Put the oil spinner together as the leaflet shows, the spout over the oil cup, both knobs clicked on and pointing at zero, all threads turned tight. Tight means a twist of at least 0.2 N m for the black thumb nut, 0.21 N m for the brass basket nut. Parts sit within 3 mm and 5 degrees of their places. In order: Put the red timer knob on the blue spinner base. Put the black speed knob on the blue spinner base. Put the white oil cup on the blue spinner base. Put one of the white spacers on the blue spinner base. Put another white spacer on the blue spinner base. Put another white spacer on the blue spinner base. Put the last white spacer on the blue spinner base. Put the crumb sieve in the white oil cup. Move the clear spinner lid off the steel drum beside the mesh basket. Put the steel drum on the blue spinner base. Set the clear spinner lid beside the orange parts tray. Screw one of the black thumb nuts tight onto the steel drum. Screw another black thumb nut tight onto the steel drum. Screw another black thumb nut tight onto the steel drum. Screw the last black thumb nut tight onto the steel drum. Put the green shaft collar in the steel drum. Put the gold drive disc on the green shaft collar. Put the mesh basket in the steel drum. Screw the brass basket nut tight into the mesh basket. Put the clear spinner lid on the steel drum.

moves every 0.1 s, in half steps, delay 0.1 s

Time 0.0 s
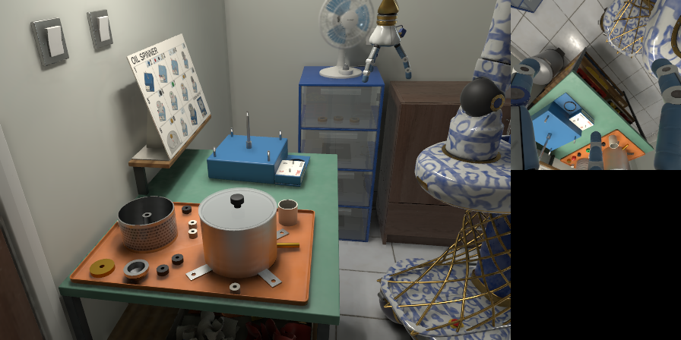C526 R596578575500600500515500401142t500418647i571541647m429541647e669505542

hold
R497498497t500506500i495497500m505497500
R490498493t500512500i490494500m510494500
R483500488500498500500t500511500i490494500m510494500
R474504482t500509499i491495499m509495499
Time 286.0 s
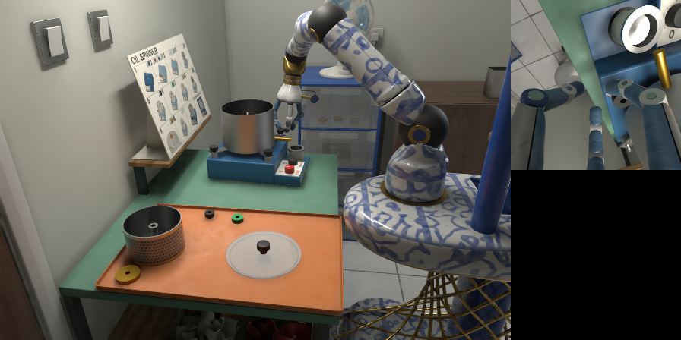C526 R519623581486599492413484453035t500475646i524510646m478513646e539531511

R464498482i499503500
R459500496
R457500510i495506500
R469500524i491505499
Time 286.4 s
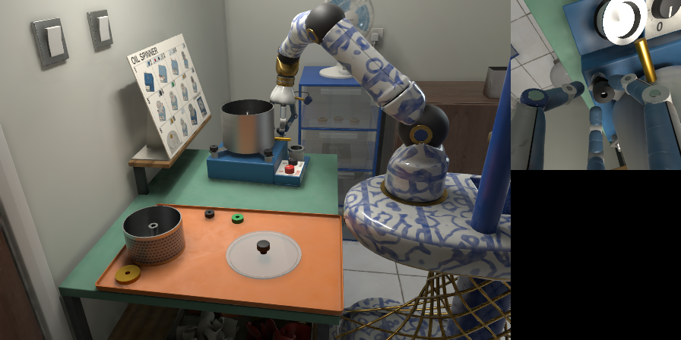C526 R512623580487599492414484452039t500475646i529513648m478513646e537533510

R486500531i490501498
R505502531i496499499
R519500527
R535500515i500498500
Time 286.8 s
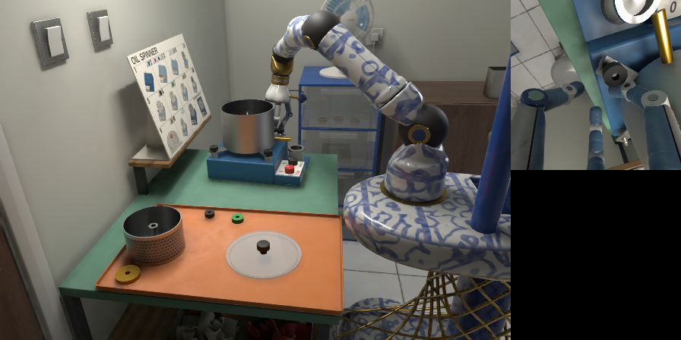C526 R511623586486599492413484453035t500475646i519517646m478513646e537536515

R545500504
R547500490i504494501e509484490
R537502476i510494503
R515504467i512497504
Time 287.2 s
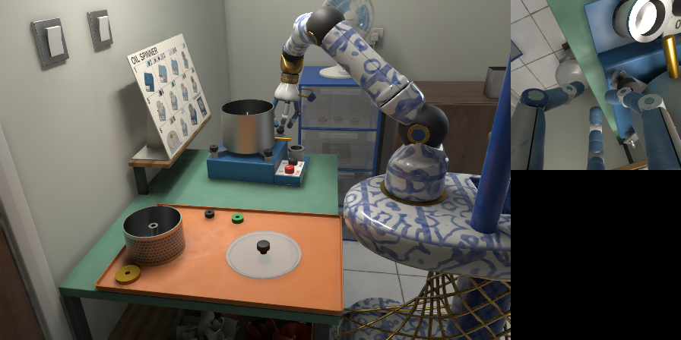C526 R520622585486599492413484453030t500475646i513512644m478513646e539533514

R496504467i513498504
R477500474i509499502
R464500482
R458500495i503501500
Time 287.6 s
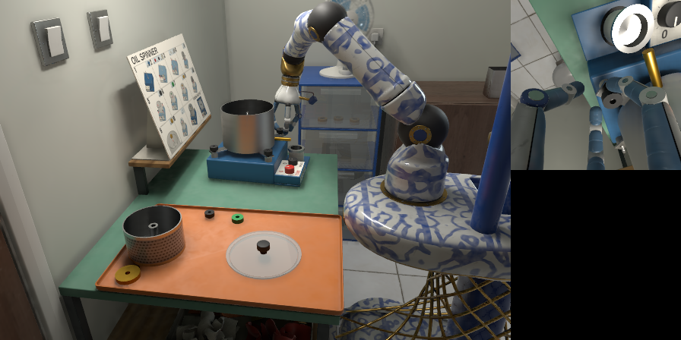C526 R516623579486599492413484452037t500475646i528509648m478513646e538531510

R462500509i498503500
R472500523i494504499
R484500531i490503498
R504500533i490499498
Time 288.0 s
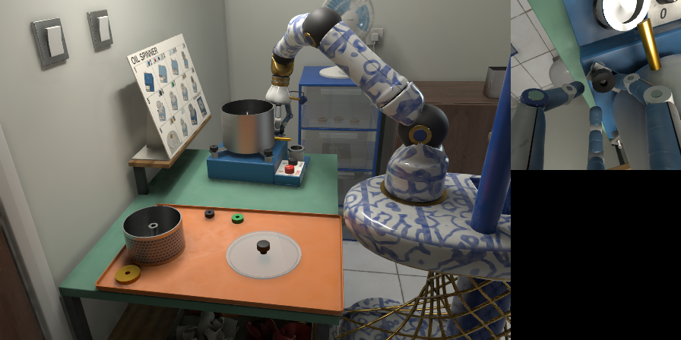C526 R510623583487599492413485452038t500475646i528514648m478513646e536535513

R523500528i492498498
R536500518i494497498
R546500506i495494498e510492501
R547502492i500490499
